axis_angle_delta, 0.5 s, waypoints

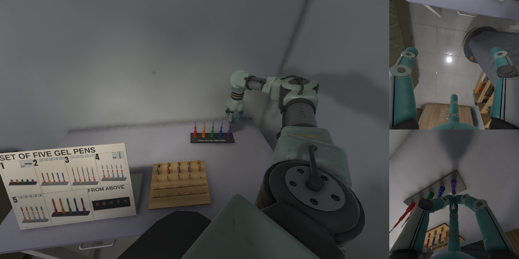R 407 -672 132, 0 0 -100, -97 25 0, 3, tips 0 -11 146, 8 4 146, -9 4 147. L 359 268 370, 0 1 -100, 0 -100 -1, 142, tips 0 82 147, 71 -41 147, -71 -41 147. Base. Head -45 42. Camera 84 -61 669, 52 -52 -67, -71 -71 0

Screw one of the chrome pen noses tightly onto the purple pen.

right position: 0.0 -0.1 -1.6; rotation: 0.00 -0.01 1.00 6.1; gripper: 0.1; thumb: 0.0 1.5 -0.8; index: -1.5 -0.9 -1.0; middle: 1.7 -1.2 -1.2
left position: 0.0 0.1 0.0; rotation: -0.64 0.50 0.58 0.4
base: 0.0 0.0 0.0
